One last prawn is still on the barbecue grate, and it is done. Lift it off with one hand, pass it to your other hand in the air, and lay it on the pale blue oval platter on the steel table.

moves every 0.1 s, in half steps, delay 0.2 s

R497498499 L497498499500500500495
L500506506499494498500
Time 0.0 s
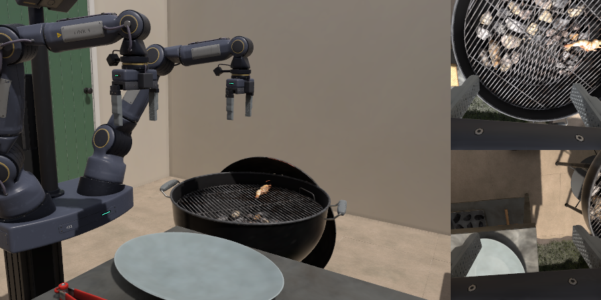C513 R447538496500600500553500585110e370491502 L515545584500600500553500585110e441498610

L507518517499484496490
L512532530499472496500
L517544536498464494485
L519550542498462494500
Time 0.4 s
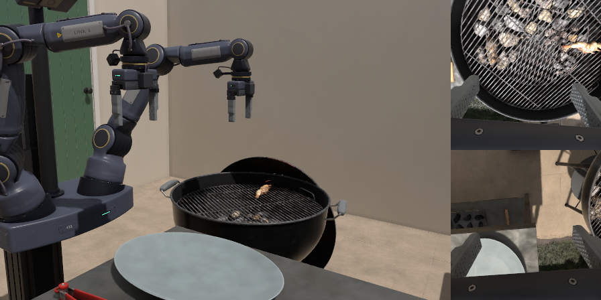C513 R447538496500600500553500585110e370491502 L516548586501600499546500589110e441498610

L520554546497462493480
L522556545499462492500
L521556543500462494491
L521556541500462494500
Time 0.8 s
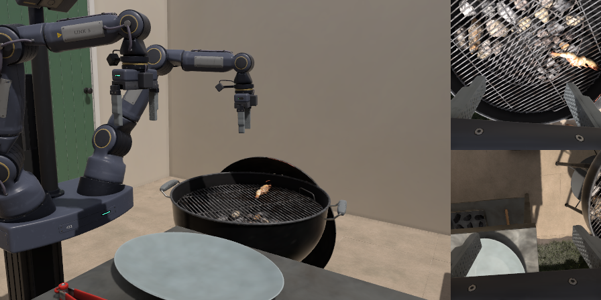C513 R447538496500600500553500585110e370491502 L521560596506600499520500598090e441498613

L520560544500460494495
L519560542501460491500
L518560540502462493495
L517560538502462493500
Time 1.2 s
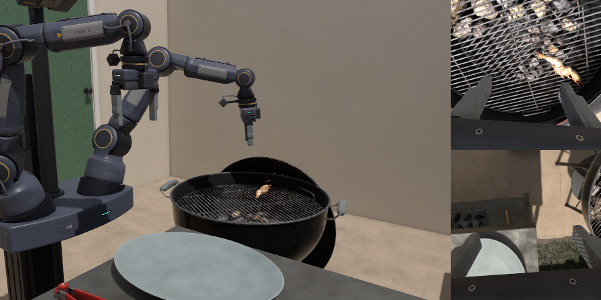C513 R447538496500600500553500585110e370491502 L526572605510599501491500600080e443499614

L517562538502462493495
L518564536503462492500
L516564535504462494495
L515566533504462494500
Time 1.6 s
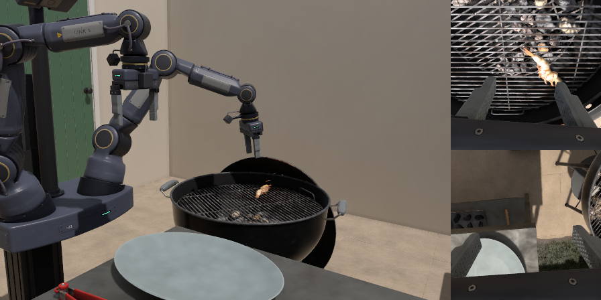C513 R447538496500600500553500585110e370491502 L530586613514599505464500593070e447502613

L514564529503462492500
L512564525504462494500
L511558522504462494500
L508550516504466494500
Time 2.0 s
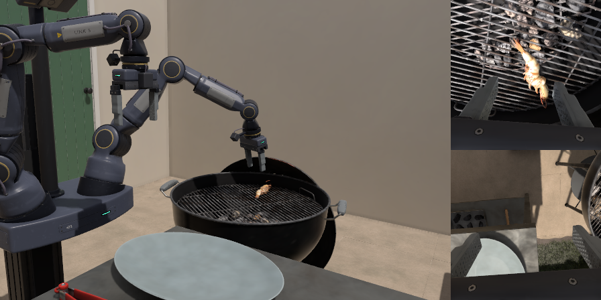C513 R447538496500600500553500585110e370491502 L534601620516598512439500579065e454506611

L504538511503472497500
L500522506503482497500
hold
hold
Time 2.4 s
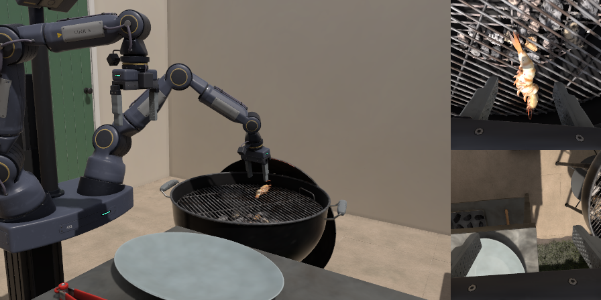C513 R447538496500600500553500585110e370491502 L536611623514597518422500563065e460512607

hold
hold
hold
L496496500
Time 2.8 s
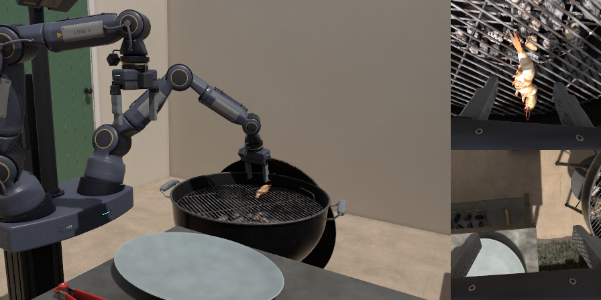C513 R447538496500600500553500585110e370491502 L536611623515597519421500562065e460512606

hold
hold
L499502498
L503524503
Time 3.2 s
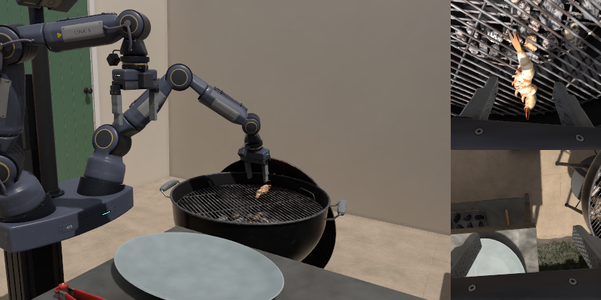C513 R447538496499600500553500585110e370491502 L535611623515597519421500562065e460512606

L508548510500498500500
R498500501 L510560513
L509558512498498501500
L506542509
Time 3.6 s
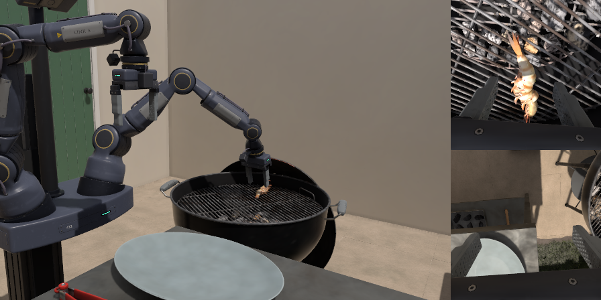C513 R447538496500600500553500585110e370491502 L537618625515597519421500561065e463515606

L502528506
L501510502
hold
L497498499
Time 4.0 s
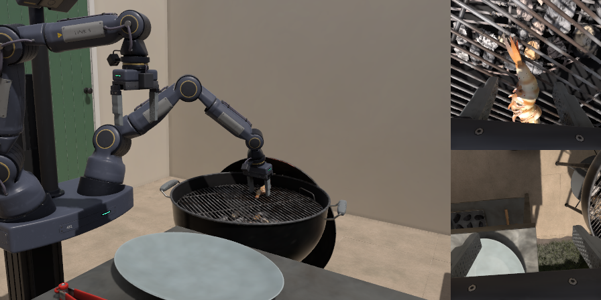C513 R447538497500600500553500585110e370491502 L538627626514597519420500560065e468522607

L497498499502500499460
L497498499502500499460
L497498499500500500460
hold
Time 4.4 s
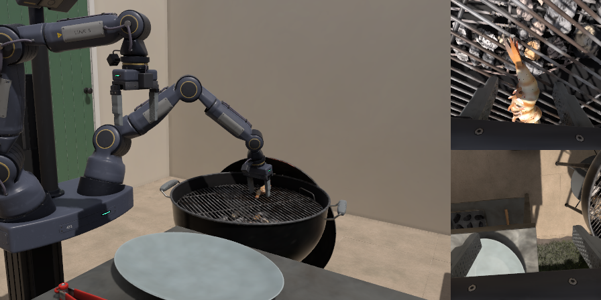C513 R447538496500600500553500585110e370491502 L538627626514597519420500560065e468522606

hold
L498496501500500500464
hold
hold
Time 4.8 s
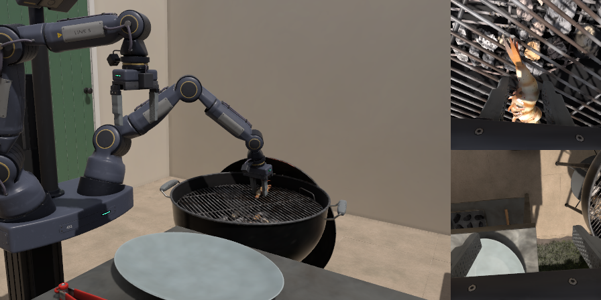C513 R447538496499600500553500585110e370491502 L538627626514597519420500560031e468522606

L497498499
hold
hold
hold
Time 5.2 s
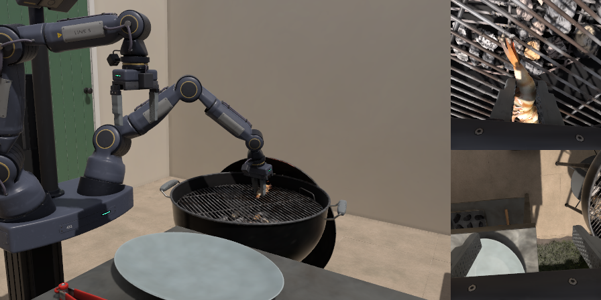C513 R447538496499600500553500585110e370491502 L538627626514597519420500560023e468522607

R500502504499492498500 L496490495
R507504512499484496495 L494482491
R512506519498478494500 L493474488
R513508523498476494495 L492472486
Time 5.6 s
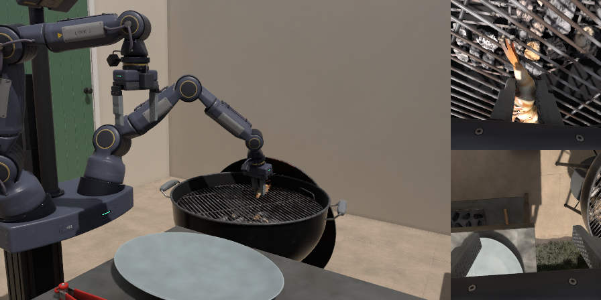C513 R448538497500600500550500587110e370491502 L538626626514597519420500560023e468522606

R514510525498474494500 L489466483500510500500
R517510526497474493495 L487464479500520500500
R517510526497474493500 L489462478500530500500
R517510526499474492495 L490462480500536500500
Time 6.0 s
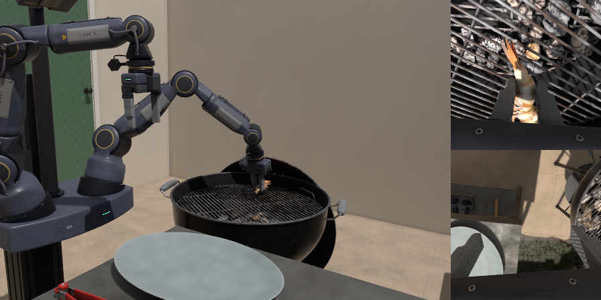C513 R452541502504600498533500594105e371491503 L536620622515597518424500564023e465517606

R519510527500472494500 L490462480500538500500
R517510528500472494500 L488462481500538500500
R517510528499474492495 L487462479500538500500
R517510528501474491500 L486462480500538500500
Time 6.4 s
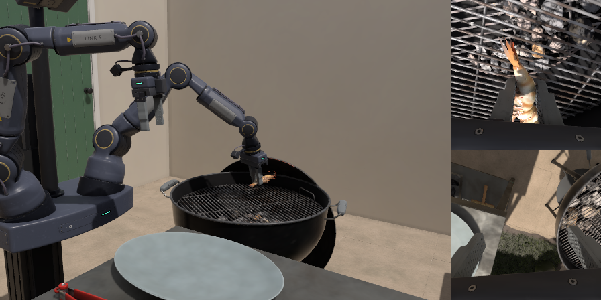C513 R456543508509600498514500599100e372491504 L535613618519597514443500582023e459511608

R517508528502474493500 L486464480500538500500
R517510528500472494495 L487464477500540500500
R517510528502474493500 L487464477500540500500
R517512528502472493500 L485462478500540500500
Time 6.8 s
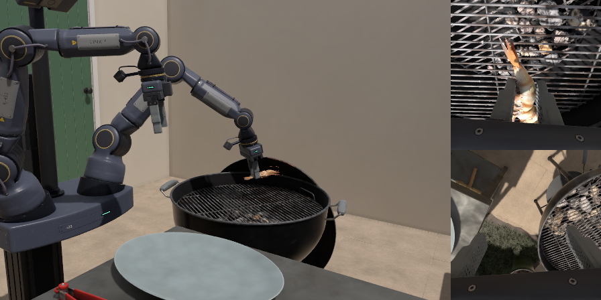C513 R460545514515599501494500600090e373491504 L532605614522597508468500595023e453507612

R517510528502472493500 L483462479500538500500
R517510528502472493496 L482464477500538500500
R516508528503474492500 L482466477500538500500
R516510528503474492497 L482466477500538500500
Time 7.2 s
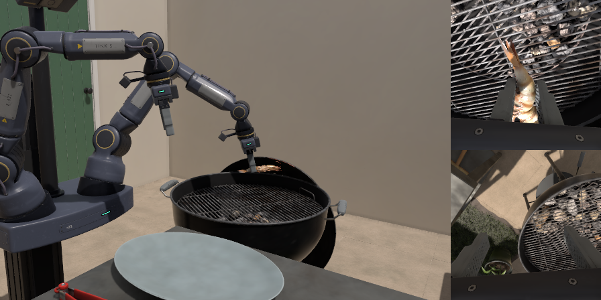C513 R465548520519598505474500597086e376492504 L529598609524597501496500600023e448503616

R516510530502474493500 L480466478500538500500
R518510529502474493500 L480464478500540500500
R518508529504474494500 L478466477500540500500
R517510528504472494495 L478468477500538500500
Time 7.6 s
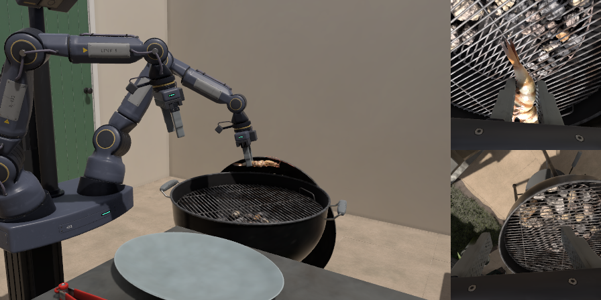C513 R469550526522597510456500590083e378493504 L526591605523597495525499597023e443500618

R516510528504472494500 L477470475500538500500
R516508530504472494500 L475470475498540501500
R516510530506474493500 L473470474498540501500
R514510529506474493495 L474472474500538500500
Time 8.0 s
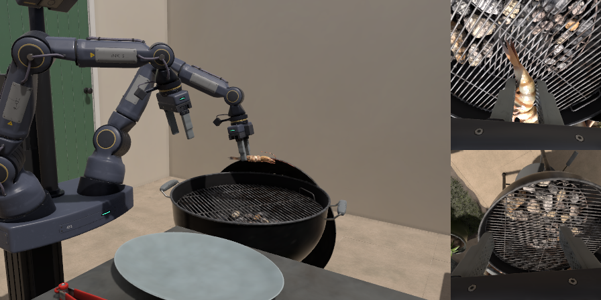C513 R473552533523596518439500579078e382495504 L522585600520597488552500586023e439498620

R514510529505472496500 L472472472500538500500
R516508528505474496500 L472476472500538500500
R516510528507474495500 L471478475500538500500
R514508531507474495495 L470478473500538500500
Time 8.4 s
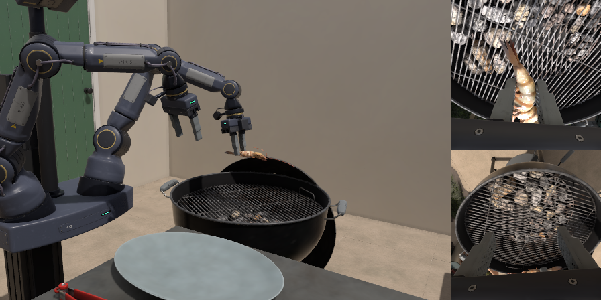C513 R477555539522594526424500565073e387498503 L516580594516597483573500568023e435497621

R514510529505474496500 L468480474500538500500
R514510529505474496500 L467482472500540500500
R514510529507472495500 L467486472500540500500
R514508529507472497500 L465488471500538500500
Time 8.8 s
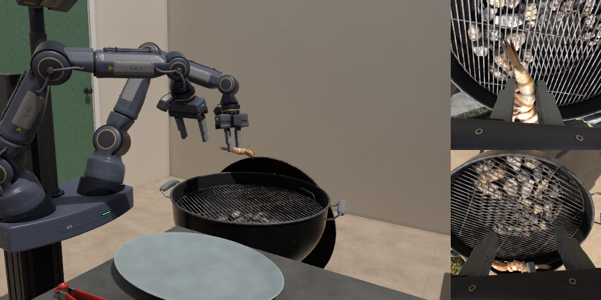C513 R481557545519592533413500549068e393502503 L510576589510597479590500544023e432496622

R513508527507474497500 L465488471498538501500
R510508524506476498497 L466490473498538501500
R507506519506478498497 L466492473500538500500
R505502513506482498500 L465494471500538500500
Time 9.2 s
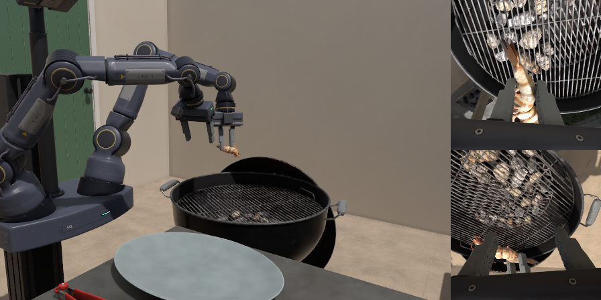C513 R484559551513590541405500531068e400507503 L504573583504597476599500517023e430495622

R500500506 L462496470500540500500
L464498474500538500500
R496498501500500500500 L467498476500538500500
L471500477500538500500
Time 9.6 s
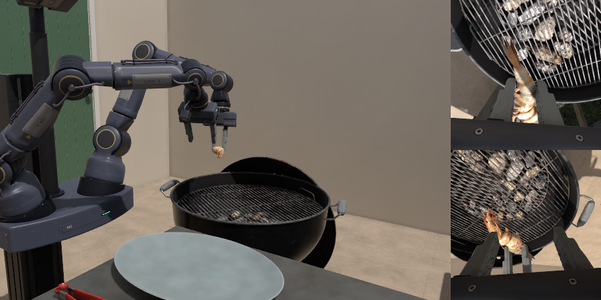C513 R485560554509589545402500521065e405511504 L496573577497597477599500488023e429495622

L476500482500532500500
R497500499 L480500487498524501500
L488498492498514501500
L495500498
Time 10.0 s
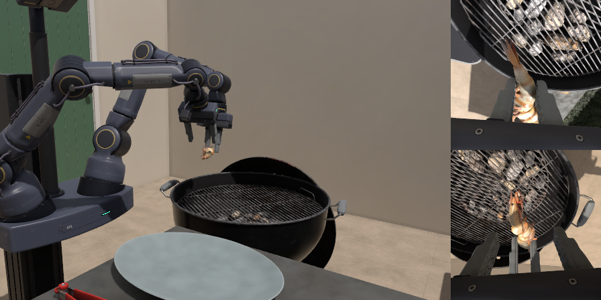C513 R485560554509589545402500521065e405511504 L491573573491597478593500464023e430495622

hold
hold
hold
hold
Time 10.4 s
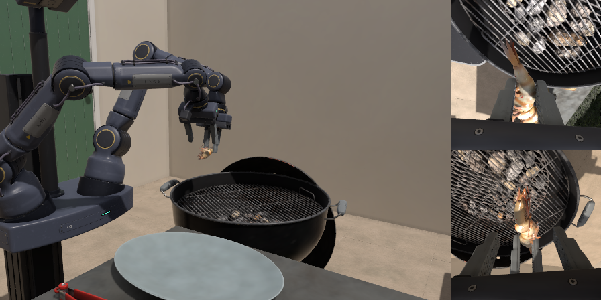C513 R485560554509589545402500521065e405511504 L490573572490597478592500460023e430495622

R496496500
hold
hold
R496498500
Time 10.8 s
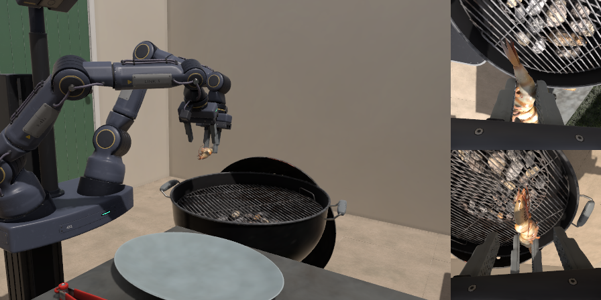C513 R485560554509589545402500521065e405511504 L490573572490597478592500460023e430495622

hold
hold
R503522512500498500500
R507546523
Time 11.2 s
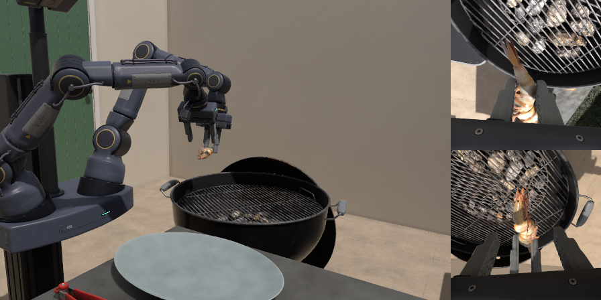C513 R485560554509589545402500521065e404510504 L490573572490597478592500460023e430495622

R507558529498498501500
R504552526
R502540521500498500500
R501526513
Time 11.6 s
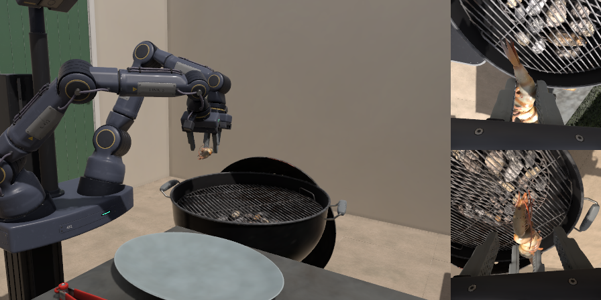C513 R487569559508589544402499520065e407513506 L491573572490597478592500460023e430495622

hold
R498502501
hold
R497498499499500498460
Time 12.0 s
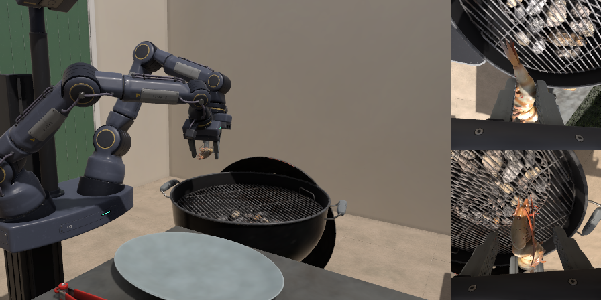C513 R487574561508589544402499519065e409515507 L490573572490597478592500460023e430495622

R496498500500500500460
R496498500500500500460
R498498501500500500463
hold
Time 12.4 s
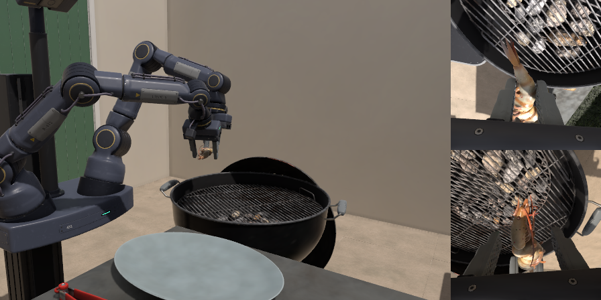C513 R487575561508589544402499519053e409515507 L490573572490597478592500460023e430495622

hold
hold
hold
R497498499500500500493
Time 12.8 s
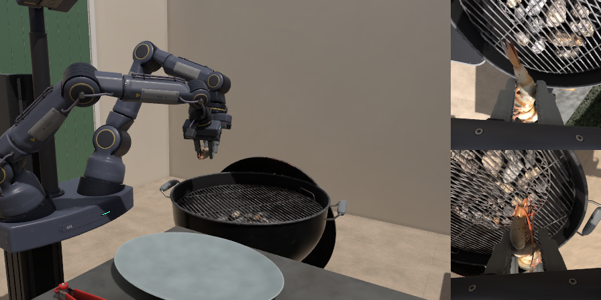C513 R487575561508589544402499519029e409515507 L491573572490597478592500460023e430495622

hold
hold
R497498499499500498504 L497498499501502497522
hold
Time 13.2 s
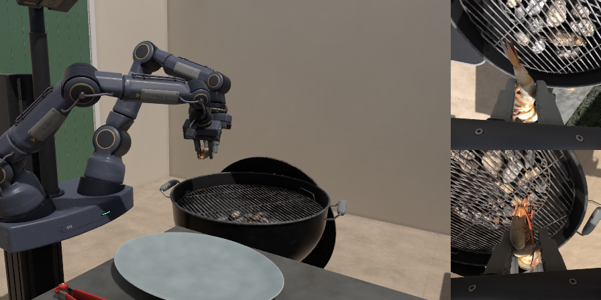C513 R487574561508589544402499519029e409515507 L491573572490597478592500460023e430495622

L496498500500500500500
hold
hold
hold
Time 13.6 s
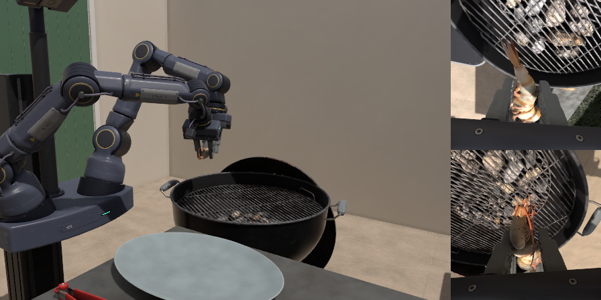C513 R487574561508589544402500519029e409515507 L490573572490597478592500460037e430495622

R497498493500504500500 L500480504500500500521
R496498478500514500500 L504450516
R496498457500526500500 L509424533
R495498439500534500500 L514414552
